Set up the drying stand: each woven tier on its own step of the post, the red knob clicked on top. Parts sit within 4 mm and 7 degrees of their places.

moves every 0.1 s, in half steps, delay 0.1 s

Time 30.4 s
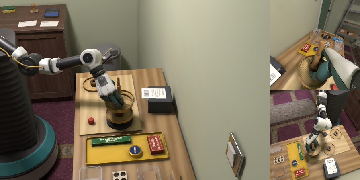C538 R482738537544589510523500403033t515520624i524567625m506569625r490543556l478541551e379719577

R497508502
hold
hold
R498498501t501517497i499491498m501492498
R498496501t500506499i499497499m500497499
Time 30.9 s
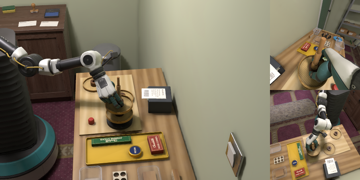C538 R482739537544589510523500403034t515520624i524567625m506569625r490543556l478541551e379719577

R494492502t500499500i500501500m500501500
R490484499t500497500i500503500m499503500
R478472495t500495500i500505500m500505500
R466464496t500485499i500520499m500516500r500499502l500500503
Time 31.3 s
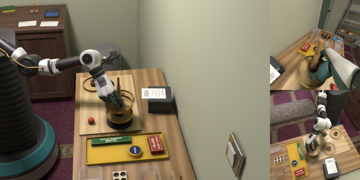C538 R480736536544589510523500403040t515516625i524570626m506573625r490543556l478541551e378719575

R450468511501496497500t500487500i500520500m500516500r500498506l500499503
R438478530501492497500i500513500m500512500r500499504l501498506
R437496557502486499500t500498500
R443512577502482499500r500500502l500500503
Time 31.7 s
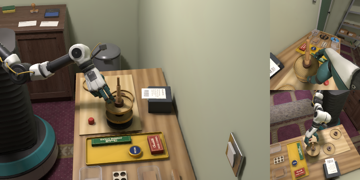C538 R470731540545589512527499404070t515504624i524589626m506589625r490541561l479540556e370724568

R446522589502480499500l500500502
R448526590503478498500r500500502
R453528590503478498500r500500502
R454530591503476498500r500500502l501500501
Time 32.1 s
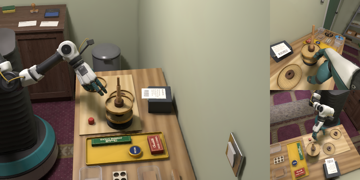C538 R457736562543588520543499410070t515504624i524589626m506589625r490541563l478539559e355735563

R457532592503476498500r500500502
R460532592503478498500
R462534593503480498500r500499501
R467536593502482496500r500499501
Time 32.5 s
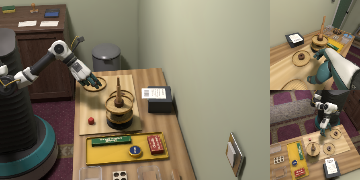C538 R448743582541586529557500418070t515504624i524589626m506589625r490541565l479539559e347745572

R473536588501484497500
R481536581500488500500
R493534566
R503532553
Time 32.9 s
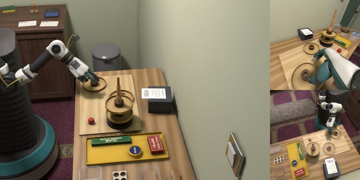C538 R444750598539586533564500423070t515504624i524589626m506589625r490540566l479539559e343753587

R508524535
R509516521
R504508509
hold
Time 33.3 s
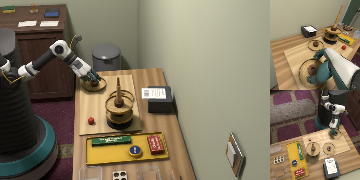C538 R446755604539586533564500423070t515504624i524589626m506589625r490540566l479539559e342755599

hold
R498508501t500506500i500496500m500495500
R498514501502500499500
R499520503i500496500m500495500
R501522502t500505500i500496500m500495500
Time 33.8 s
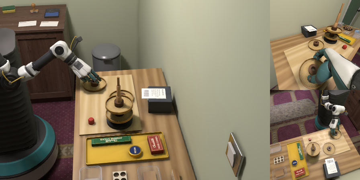C538 R446757604539586533564500423061t515509624i524586626m506585625r490540566l479539559e340755599

R498520501t500505500i500496500m500495500
R498518501i500496500m500495500
R498516501t500504500i500495500m500495500
R498512501t500504500i500495500m500495500
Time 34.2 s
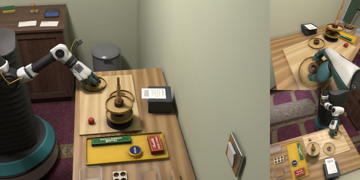C538 R446761604539586533564500423051t515514624i524581626m506579625r490540566l479539559e339756598

R498508501t500504500i500495500m500495500
R498508501t500504500i500494500m501495500
R498508501t500504500i500494500m501495500
Rt500504500i500494500m500495500
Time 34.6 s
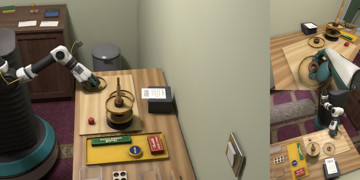C538 R446763604539586533564500423040t515518624i524574626m506573625r490540566l479539559e338756598

Rt500499500i500494500m499500500
R499502503t500501500i500498500m500499500
Rt500509499i499496499m500496499r500500499l500500499
Rt501518497i499493498m500492498r500500497l500500497
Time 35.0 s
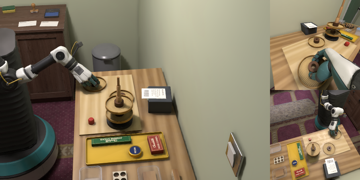C538 R446763604540586533564500423038t515517625i524570626m506572626r490540566l479539559e338756598

hold
Rt501517496i499492498m500492497r500500497l501500497
Rr500500497
Rr500500497l501500498
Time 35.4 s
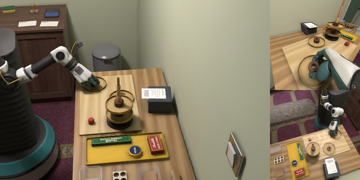C538 R446763604539586533564500423035t515520624i524569626m506570625r490540562l479539556e338756599

Rr500500497l500500498
hold
Rt502517497r500501497l500500498
hold
R500494500
R498484501r499501499l500501499
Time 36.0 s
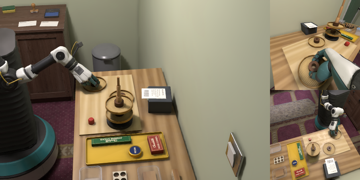C538 R446763604539586533564500423035t515520624i524569625m506570625r491541557l479540552e338756598

R498466501
R500448500
R507430488500502500500r500501499l500501499
R515418471500506500500
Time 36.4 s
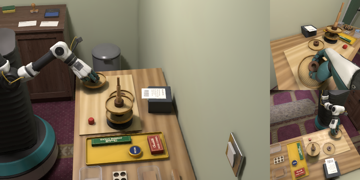C538 R447752603540586533564500423035t515520624i524569625m506570625r490542557l478541552e343754598

R522412457500512500500
R525410451498514501500
R526412448498516501500
R528410447499518498500
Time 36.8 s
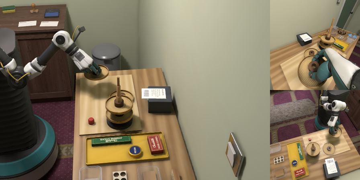C538 R453733592543586529555500417035t515520624i524569625m506570625r490542556l478541551e358745590

R528412447499518498500
R528412444500520500500
R529416441500520500500
R532422439500520500500
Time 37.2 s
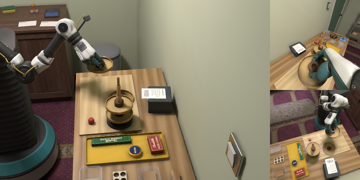C538 R459714579546586522543500410035t515520624i524569625m506570625r490542556l478541551e372733586

R535426432500518500500
R536434427499518498500
R539448420499518498500t502518497i499491498m499491498r500501500
R545460414497516499500t502520496i499490498
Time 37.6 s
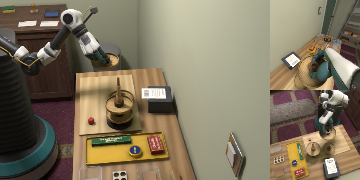C538 R467701565549586517531500405035t515520624i524569625m506570625r490542556l478541551e380722583

R544474413497512499500t502522495m500489497
R541488416499510498500t502523494i498489497
R536500427
R532508442
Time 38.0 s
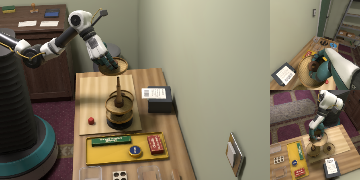C538 R478697544550586512523501403035t515520624i524569626m507570626r490543556l478541551e386706578

R521510458
R513508472
R506504487t502519496i499490498m499490497
Rt502516497i499492498m499491497
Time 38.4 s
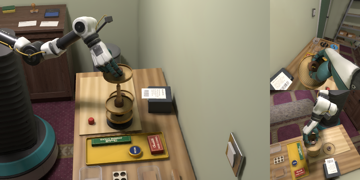C538 R481698537550586512523500403035t515520624i524569626m506571626r490543556l478541551e387702577

hold
hold
Rm500492497
hold
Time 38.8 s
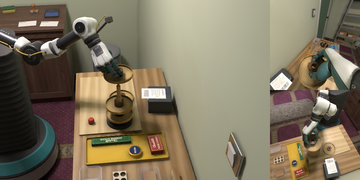C538 R482698537550586512523500403035t516520625i524569625m506570625r490543556l478541551e387702577

hold
hold
R497510502
R497524502
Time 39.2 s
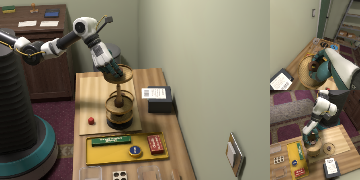C538 R481699537550586512523500403035t516520625i524569625m506570625r490543556l478541551e387703577

R496540500498500501500
R496552500
R497546499
R498532501t500517496
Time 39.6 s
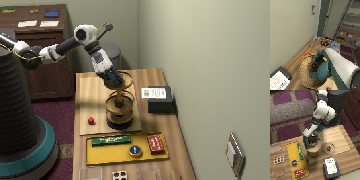C538 R481708537550586511523499403035t516520625i524569625m506570625r490543556l478541551e384708576

R497522502
R497520502
R497522502
R497528502501500502500
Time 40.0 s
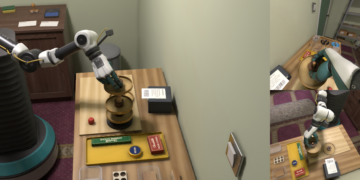C538 R481713537550586511523499403035t514520624i524569625m506570625r490543556l478541551e383711575

R498534501
R498538501
R497536502
R497530502
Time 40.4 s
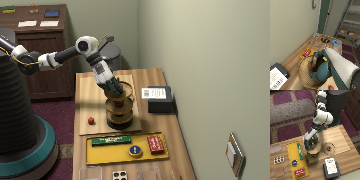C538 R481722537549586512523500403035t514520624i524569625m506571625r490543556l478541551e380715574

R497522502
R497516502
hold
R498502501
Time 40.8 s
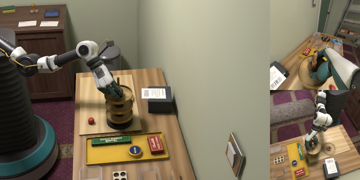C538 R481726537549586512523500403035t515520624i524569625m506571625r490543556l478541551e379717574

hold
hold
R497498502t501512498i500494499m500494498
R497496502t500504500i500498500m500498500
R493492500t500499500i500501500m500501500
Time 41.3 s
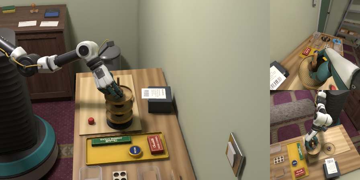C538 R481726537549586512523500403035t514520624i524570625m506571625r490543556l478541551e379717574

R489486498t500497500i499503500m500503500
R475480495t500495500i499505500m500505500
R460474497t500484499i500519499m500516499r500499502l500500503
R450474518499498498500t500487500m500515500r500498506l500499503
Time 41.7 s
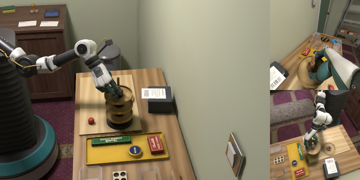C538 R479723536549586512523500403042t514517624i523573626m506574626r490543556l478541551e378717572

R446476546i500511500r500499504l501498506
R455478574502496499500t501498500
R468482592502494499500r500500502l500500503
R484500598502492499500l500500502
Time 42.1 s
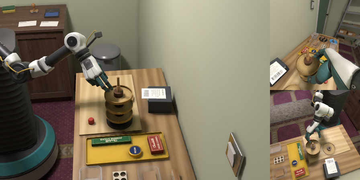C538 R468717548550586512525499403070t515504624i524590626m506589626r490541561l479539557e371725570

R499524595502492499500r500500502l500500502
R514552581502492499500r500500502
R527572564501494497500r500500502
R533586548501494497500r500500502
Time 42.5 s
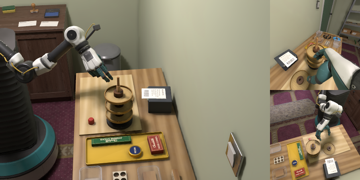C538 R469724566550585516530500405070t515504624i523589626m506589626r490541564l478539559e371732583

R534588538501494497500
R533586529502494499500r500499501
R533582522502496499500r500499501
R527568516501498497500
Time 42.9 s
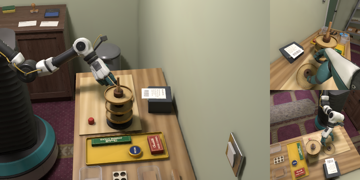C538 R477743574550584519534500406070t515504624i523589626m506589626r490541566l478539559e370736591

R520554513
R514536507
R509522506
R502510503
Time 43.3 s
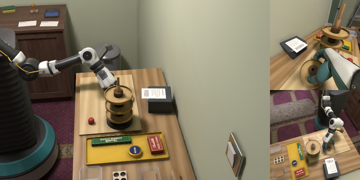C538 R481754576551584519535500406070t515504624i523589626m506589626r490540566l478539559e370736593

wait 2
R498500501
R498500501
R498502501t500506500i500497500m500495500
R498510501
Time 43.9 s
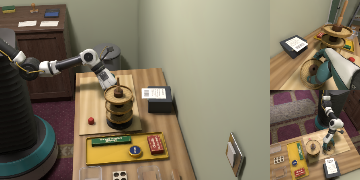C538 R482755576551584519535500406070t515504624i523589626m506589626r490540566l478539559e370736594

R498518501m500495500
R498520501t500505500i500497500m500495500
R498518501t500505500m500495500
R498518501i500497500m500495500
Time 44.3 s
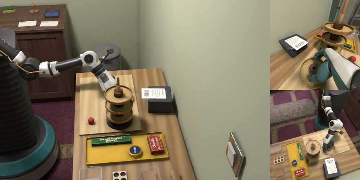C538 R482758576551584519535500406059t515510624i523586626m506583626r490540566l478539559e370737594

R498516501t500504500i500497500m500494500
R497514502t499504500i500496499m500494499
R497510502i500496500m500494500
R498508501t500504500i500495500m500495500
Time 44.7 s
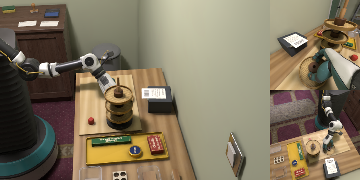C538 R482762576551584519535500406046t515516624i523581625m506574625r490540566l478539559e369738594

R498506501i500495500m500498500
R498504501t500504500i500495500m500501500
Rt500499500i500495500
Ri500495500
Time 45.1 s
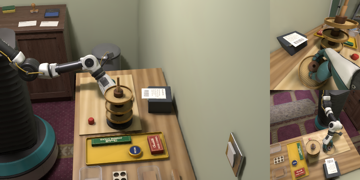C538 R482763576551584519535500406040t515519624i523575625m506573626r490540566l478539559e369738595

R498500501i500495500
Ri500495500
Ri500495500
Rt500505499i500498499m500497499
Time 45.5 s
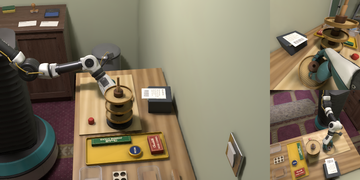C538 R482763576551584519535500406039t515517624i523569626m506574626r490540566l478539559e369738595

R498494501t501511499i500497499m500495499r500500498l500500498
R498484501t501511499i500497499m500495499r500500497l501500497
R498466501t501510499i499495499m500496499
R498450501t501511498i499493498m500494498r500500497l501501498
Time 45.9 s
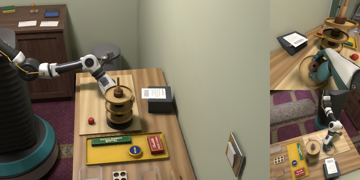C538 R482761576551584519535500406035t515520624i524569625m506572625r490540564l479540557e369737594

R497432499500502500500t501513497i499492498m500493497r500500497l500500498
R498416494m500493498r500500497l500500498
R498406489500504500500t501515497i499492498m500492498r500500497l500500498
R497402488500504500500t501517496i499491498m500492498r500500497l500501498
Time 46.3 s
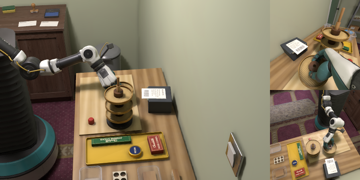C538 R482745575552584518534500406034t515520624i524568625m506571625r490540560l479540554e373733593

R497400488500504500500t501519496i499490498m500491498l500501498
R497398488498506501500t502522495i499489498m500490497r500501498l500501498
R499400487498506501500
R498402482500506500500l500501499
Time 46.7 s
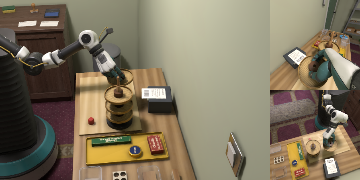C538 R482723572552584516530500405034t515521624i524567625m506571625r491540557l478541552e381724593

R497406473500506500500r499501499
R496410460500506500500
R497424443500506500500
R496442427r500502499
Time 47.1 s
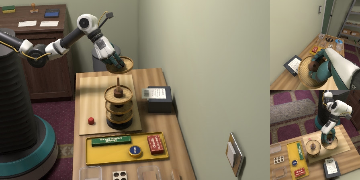C538 R482706566552584514526500403033t515521624i525567626m506571625r490541557l478542551e386714592

R496464417499504498500
R496484417499504498500
R496500427
R496506438
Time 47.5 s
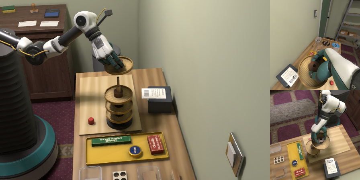C538 R482697548553584513523500403033t515521624i525567626m506571625r490543556l478542551e388706582

R498508456
R497506473
R496504486
hold
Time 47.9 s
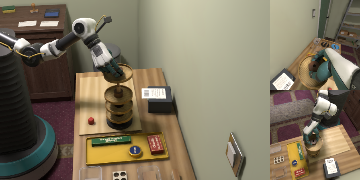C538 R482699537553584513523500403033t515521624i525567626m506571625r490543556l478542551e386704576

hold
hold
R499502503499500506500
R502506503498500511500
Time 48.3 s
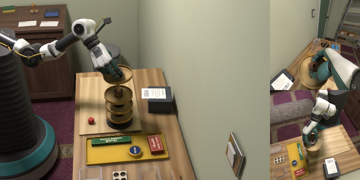C538 R482699537553584512523500403033t515521624i525567626m506571625r490543556l478542551e386705576

R500508504
R497510502
R496514500
R497514499
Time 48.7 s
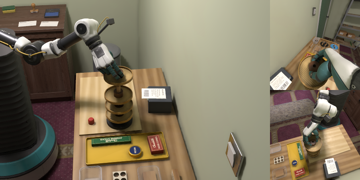C538 R482701537549587512523500403033t515521624i525567626m506571625r490543556l478542551e387704577

R498518501
R497524502
R497526502
R497526502
